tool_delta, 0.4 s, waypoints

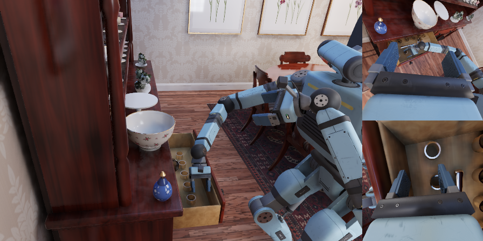R 125 827 916, 8 79 -61, -99 -3 -16, 60. L 268 322 730, -74 39 55, 43 -36 83, 94. Camera 931, 2 46 89, 100 -4 0

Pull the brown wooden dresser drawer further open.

R500494500500500500500 L500500500
